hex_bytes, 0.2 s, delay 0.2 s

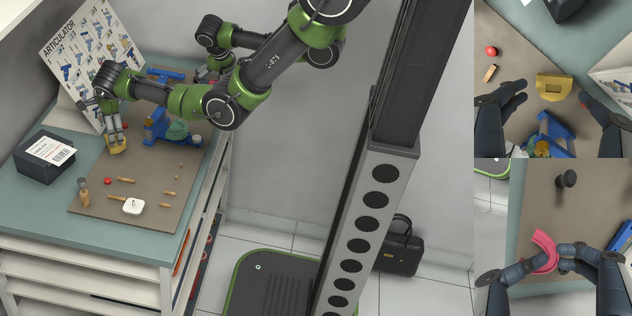R -10 1035 1445, -26 95 14, -95 -24 -19, 11, tips 0 -15 129, 12 13 131, -12 13 130. L -282 1004 1161, 0 100 1, -41 -1 91, 78, tips 0 48 145, 12 -47 147, -12 -47 147. Base. Camera 1947, 5 68 73, 100 -8 0

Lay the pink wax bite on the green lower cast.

91182279E80E839C25FFF8008008008008008008008008008038038028008008005F7800800800800800800800800800800800800
